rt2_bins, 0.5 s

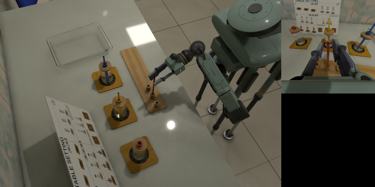R 653 63 1228, 93 14 -35, 15 -99 0, 29. Base. Camera 991 685 2236, -21 -48 -85, -93 37 2

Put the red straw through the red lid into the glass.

0 129 128 128 128 128 128 253 128 128 128
